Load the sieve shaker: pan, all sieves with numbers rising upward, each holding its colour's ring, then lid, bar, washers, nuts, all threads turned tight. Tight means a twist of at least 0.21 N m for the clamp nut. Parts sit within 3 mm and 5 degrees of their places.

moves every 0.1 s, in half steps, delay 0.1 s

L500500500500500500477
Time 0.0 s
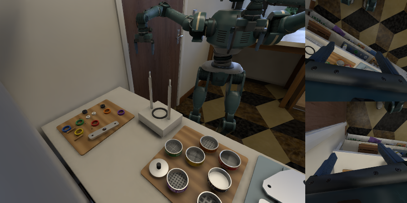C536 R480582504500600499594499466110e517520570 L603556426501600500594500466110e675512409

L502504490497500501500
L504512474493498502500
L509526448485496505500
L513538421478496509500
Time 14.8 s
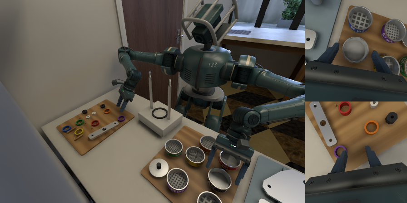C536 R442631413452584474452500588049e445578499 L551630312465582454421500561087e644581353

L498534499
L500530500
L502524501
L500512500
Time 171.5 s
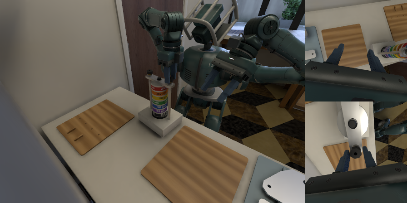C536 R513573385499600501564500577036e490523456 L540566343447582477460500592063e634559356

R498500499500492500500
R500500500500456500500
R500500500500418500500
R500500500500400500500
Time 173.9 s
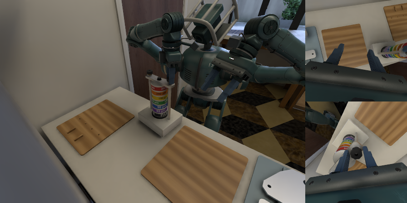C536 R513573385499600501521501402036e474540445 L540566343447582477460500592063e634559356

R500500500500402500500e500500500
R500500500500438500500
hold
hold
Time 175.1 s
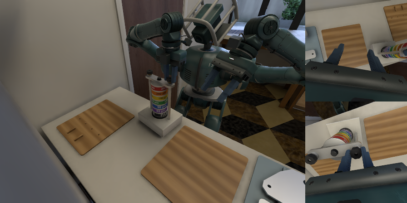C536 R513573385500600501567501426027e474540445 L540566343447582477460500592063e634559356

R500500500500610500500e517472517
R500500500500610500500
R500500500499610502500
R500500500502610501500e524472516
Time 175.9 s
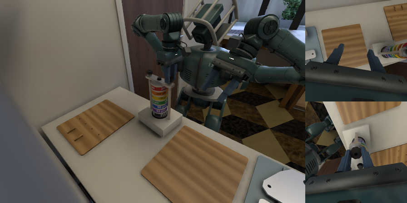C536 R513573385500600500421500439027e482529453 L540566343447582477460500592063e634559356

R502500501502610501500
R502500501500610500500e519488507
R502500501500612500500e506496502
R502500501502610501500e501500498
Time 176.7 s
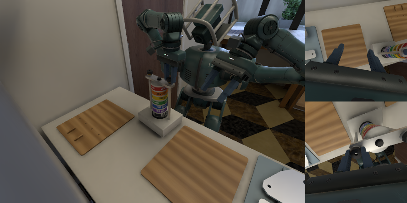C536 R513573385499600500446499584027e488524456 L540566343447582477460500592063e634559356

R502500501500612500500e503500499
R502500501500612500500e504498501
R502500501502610501500
R502498501500610500500
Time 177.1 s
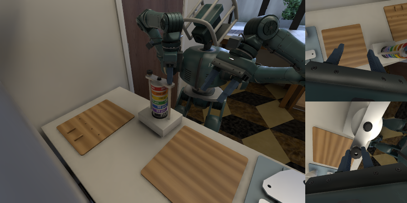C536 R513573385499600501526500596027e488524456 L540566343447582477460500592063e633559356

R502498501500604500500
R502498501500564500500
R502498501500522500500
hold
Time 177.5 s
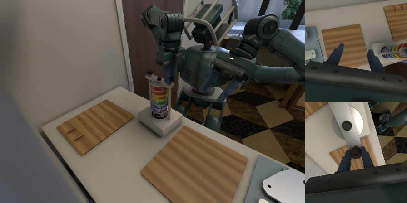C536 R513573385499600501581500558027e494521457 L540566343447582477460500592063e634559356

R502498501500500500500
hold
R502498501500498500510
R502498501500498500509
hold
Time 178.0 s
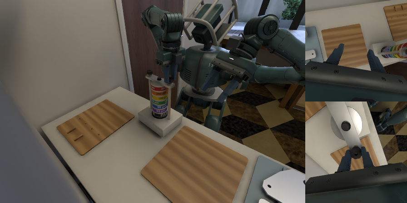C536 R513573385499600501582500557031e494521458 L540566343447582477460500592063e634559356

hold
R498500499500492500500
R498500499500456500500
R500502500500418500500
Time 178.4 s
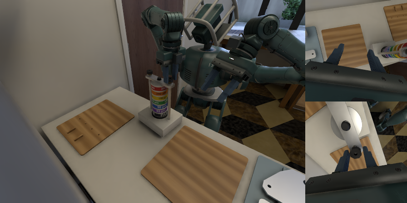C536 R513573385499600501581500559036e494521457 L540566343447582477460500592063e634559356

R500502500501400498500
R499500502500396500500
R498500499500396500500
R500500500500396500500e475520486
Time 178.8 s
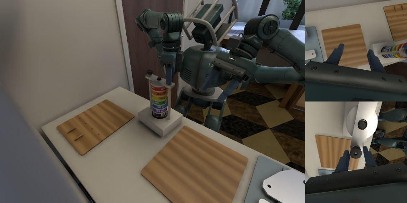C536 R513573385499600501525500597036e486525455 L540566343447582477460500592063e634559356

R500500500500396500500
R500500500500396500500
R498502499500396500500
R500502500500394500500
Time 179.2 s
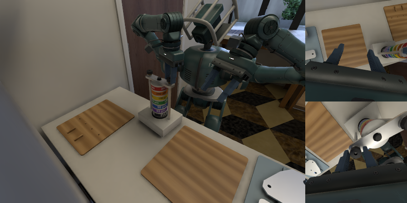C536 R513573385499600501450499587036e481530452 L540566343447582477460500592063e634559356

R500500500500394500500e484522485
R500500500500396500500
R500500500500396500500
R500502500500396500500
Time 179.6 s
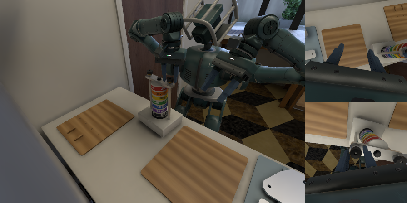C536 R513573385499600500403499525036e476535449 L540566343447582477460500592063e634559356

R500500500500396500500
R500500500502396501500e490518486
R500500500502394501500e500504496
R500500500501396498500e499504497
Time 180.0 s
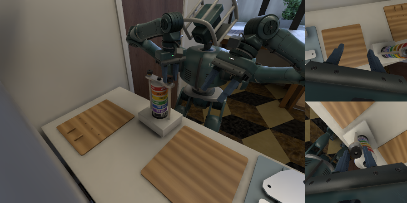C536 R513573385499600501414500450036e473540445 L540565343447582477460500592063e634559356

R500500500501396498500e499500502
R500500500500396500500e500498500
R502500501500396500500e502498501
R500500500500394500500e500502500
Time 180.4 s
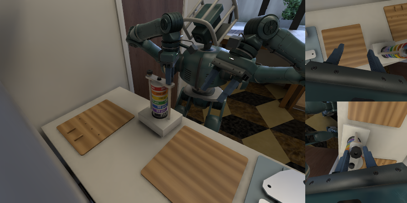C536 R513573385499600501474501403036e473540445 L540566343447582477460500592063e634559356

R500500500501394498500e500500500
R500500500501396498500e499502497
R500500500500396500500e500500500
R500500500500396500500e501498503
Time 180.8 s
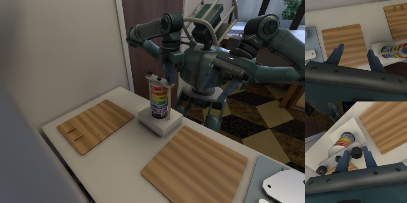C536 R513573385500600501550501414036e473541445 L540565343447582477460500592063e634559356

R500500500500394500500e500500500
R500500500500402500500
R500500500500438500500
hold
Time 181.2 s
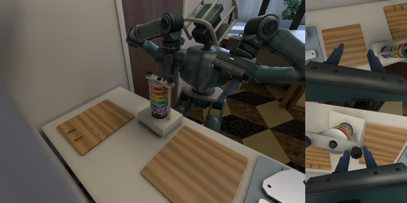C536 R513573385499600501596501472036e473542444 L540566343447582477460500592063e634559356

hold
R500500500500500500480
hold
hold
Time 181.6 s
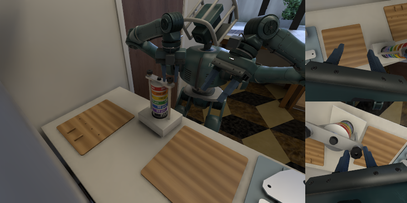C536 R513573385499600501598501482034e473542444 L540566343447582477460500592063e634559356

hold
R500502500500508500500e504490506
R500502500500544500500e514470520
R500500500500584500500
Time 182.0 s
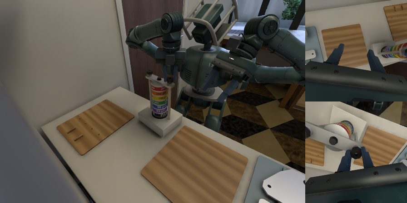C536 R513573385499600501598501480027e473542444 L540566343447582477460500592063e634559356

R500500500500602500500e516472519
R500500500500604500500
R498500499500604500500e519474518
R498500499500604500500
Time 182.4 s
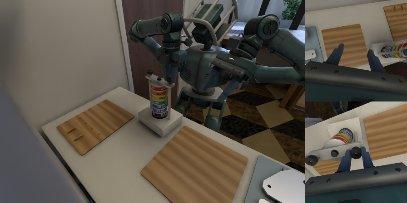C536 R513573385500600501563501422027e477535449 L540566343447582477460499592063e634559356

R497500501500606500500
R499500502500606500500e521474517
R499500502500604500500
R499500502499604502500
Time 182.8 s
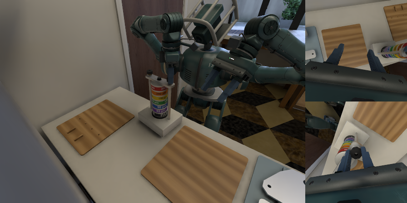C536 R513573385500600501489501401027e481530452 L540566343447582477460499592063e633559356

R499500502502604501500
R499500502500604500500
R499500502499604502500
R499500502502604501500e515490506
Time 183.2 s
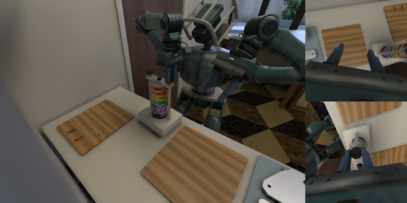C536 R513573384500600500422500437027e486526455 L540566343447582477460499592063e634559356

R499500502502604501500e506496502
R499500502502604501500e502498501
R501500503502606501500e498502499
R501500503502606501500e496504499
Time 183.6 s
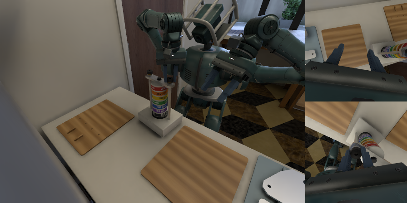C536 R513573384500600500401500510027e488524456 L540566343447582477460499592063e634559356

R501500503502604501500e500500500
R501500503502604501500e502500501
R501500503502604501500e498502499
R501500503502604501500e497502497
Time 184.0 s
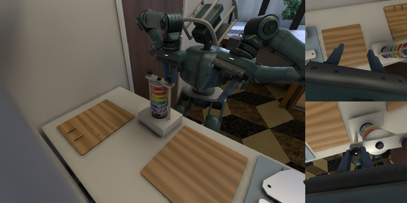C536 R513573384499600500437499578027e488524455 L540566343447582477460499592063e634559356

R501500503502606501500e504498500
R501500503502606501500e506498500
R502500501500604500500e503500499
R502500501500604500500e506496500
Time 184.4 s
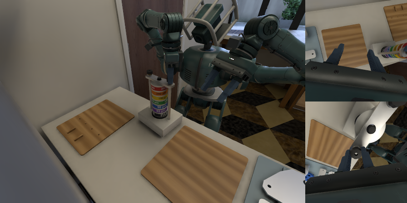C536 R513573385499600500511500599027e488524456 L540566343447582477460499592063e634559356

R502500501500604500500
R502500501500598500500
R502500501500562500500
hold
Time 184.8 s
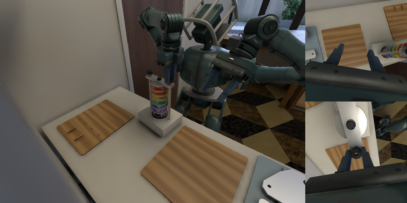C536 R513574385499600501576500565027e491522457 L540566343447582477460500592063e633559356

hold
R502500501500500500500
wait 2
R502500501500498500510
R502500501500498500509
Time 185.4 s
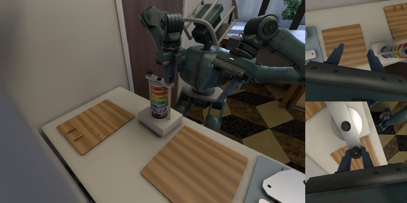C536 R513574385499600501583500556027e492521457 L540566343447582477460500592063e634559356

hold
R498500499
R498500499500492500500
R498500499500456500500
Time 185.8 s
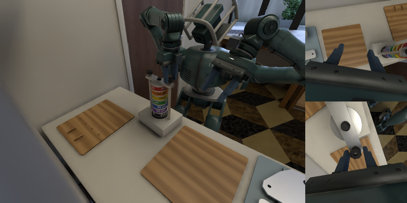C536 R513574385499600501582500557036e492521457 L540566343447582477460500592063e634559356

R500500500500418500500
R499500502501400498500
R500500500500396500500
R498500499500396500500
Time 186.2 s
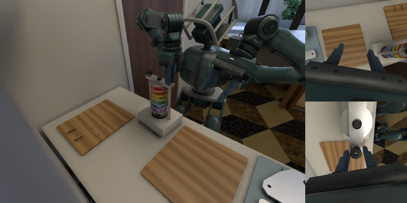C536 R513573385500600501544500590036e487525455 L540566343447582477460500592063e634559356

R500500500500396500500e477522487
R500500500500396500500
R500500500500396500500
R500502500500394500500
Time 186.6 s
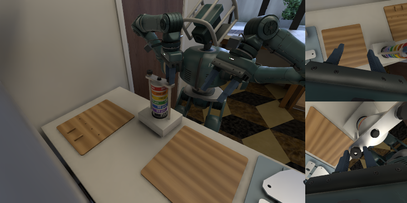C536 R513573385499600501468499595036e481530452 L540566343447582477460500592063e633559356

R498502499500396500500
R500500500500396500500e484520485
R500500500500396500500
R500500500500396500500
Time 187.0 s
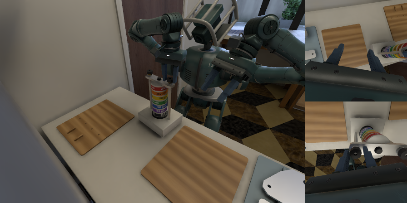C536 R513573385500600501410499544036e476535449 L540566343447582477460500592063e633559356

R500502500500396500500
R500500500500396500500
R500500500500394500500e497510492
R500500500501394498500e501500498
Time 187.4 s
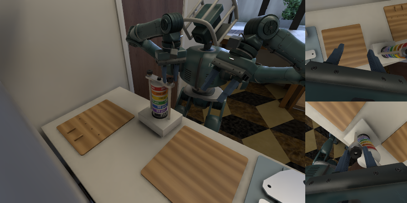C536 R513573385499600500405499468036e473541445 L540566343447582477460500592063e634559356

R502500501500396500500e503494503
R500500500500396500500e501500498
R500500500500396500500e501500498
R500500500500394500500e499504497
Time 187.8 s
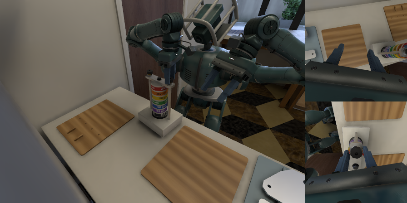C536 R513573385499600500456500410036e473541445 L540566343447582477460500592063e633559356

R500500500500394500500e500498500
R500500500503396499500e500498500
R500500500500396500500e502498501
R500502500500394500500e501504498
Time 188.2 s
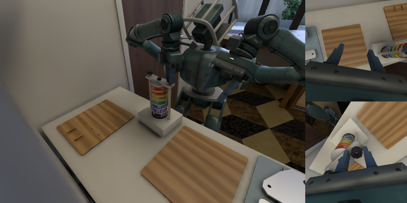C536 R513573385500600501532501405036e473541445 L540565343447582477460500592063e634559356

R500500500500396500500e500500500
R500500500501396498500e499502497
R500500500500402500500e500498500
R498500499500438500500
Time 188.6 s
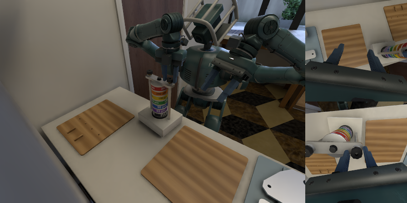C536 R513573385500600501590501456036e473541445 L540565343447582477460500592063e633559356

R500500500500478500500
R500500500
R500500500500500500480
hold
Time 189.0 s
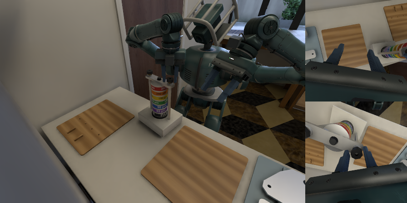C536 R513574385500600501598500482036e473541445 L540566343447582477460500592063e634559356

hold
hold
R498500499500508500500
R498500499500544500500e507486509
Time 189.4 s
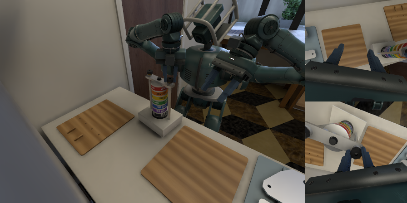C536 R513574385500600501598500482027e473541445 L540566343447582477460499592063e634559356

R498500499500582500500
R497500501500602500500
R497500501502606501500e515474516
R497500501502608501500
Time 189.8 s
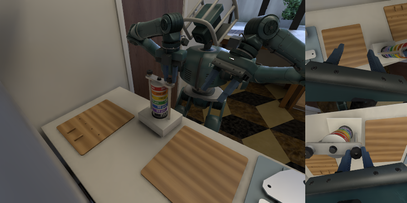C536 R513574385500600501578500437027e475538447 L540566343447582477460499592063e634559356

R497500501499606502500
R497500501499606502500e521474517
R497500501502606501500
R497500501502608501500e526474516
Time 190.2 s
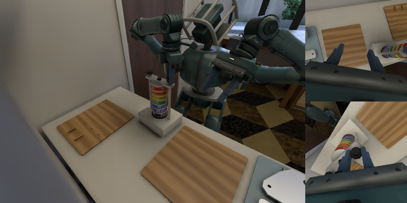C536 R513574385500600500510500401027e478532451 L540566343447582477460499592063e634559356

R497500503501608503500
R497500503501606503500
R499500504502606501500e532474516
R499500504502608501500
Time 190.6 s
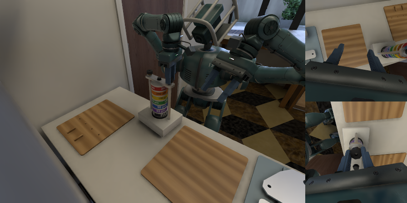C536 R513574384500600500437500422027e483527454 L540566343447582477460499592063e634559356

R499498504502606501500e519486507
R499498504502606501500e502498501
R499498504502606501500e497502497
R499498504502606501500e501500498
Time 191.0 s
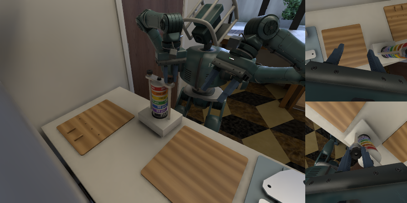C536 R513574384500600500400500490027e487524456 L540566343447582477460499592063e633559356

R500498504502606501500e502498501
R500498504502608501500e498502499
R500500504502608501500e498502499
R500500504503606499500e502500501
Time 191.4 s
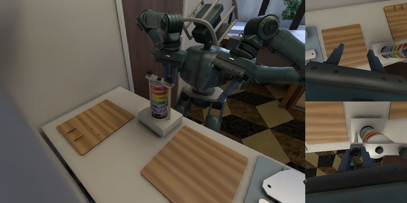C536 R513574384499600500423499563027e487524455 L540566343447582477460499592063e634559356

R500500504501606498500e502498501
R501498503500606500500e502500501
R501498503500606500500e502498501
R501498503500606500500e502498501
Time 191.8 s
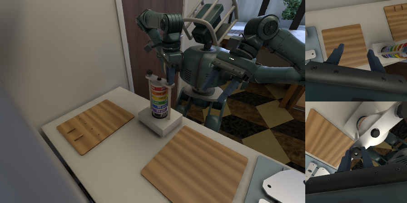C536 R513574385499600500490499600027e488524456 L540566343447582477460499592063e634559356

R501498503500604500500
R501498503500604500500 L500500500
R501498503500598500500
R502498501500562500500
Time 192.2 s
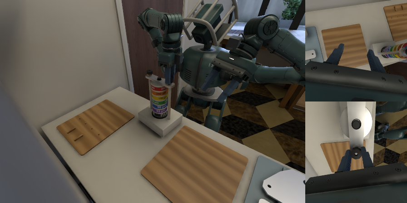C536 R513574385499600501564500577027e491522457 L540566343447582477460499592063e633559356

R502498501500522500500
hold
hold
R502498501500500500510
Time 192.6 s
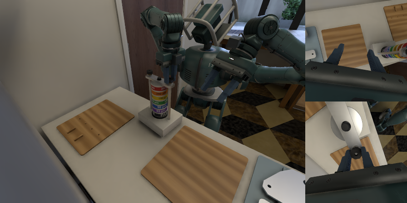C536 R513574385499600501582500557027e493521457 L540566343447582477460500592063e633559356

R502498501500500500509
hold
hold
R498502499500476500500
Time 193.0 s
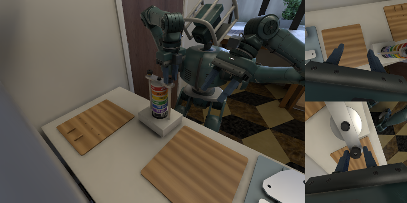C536 R513574385499600501582500557036e493521457 L540566343447582477460500592063e633559356

R498502499500434500500
R499500502501406498500
R499500502500396500500
R500500500500396500500e473520488
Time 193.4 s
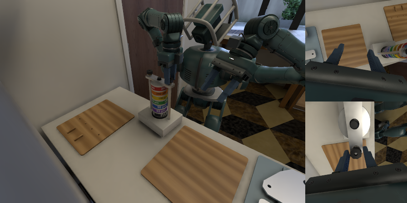C536 R513574385499600501552499585036e489524456 L540566343447582477460500592063e633559356

R500500500500396500500
R501500498500396500500
R498502499500396500500
R498502499500396500500
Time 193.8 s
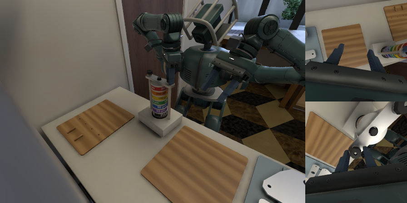C536 R513574385499600501477499597036e482528453 L540566343447582477460500592063e633559356

R500500500500396500500
R500500500500396500500e484520485
R500500500500396500500
R500500500500394500500
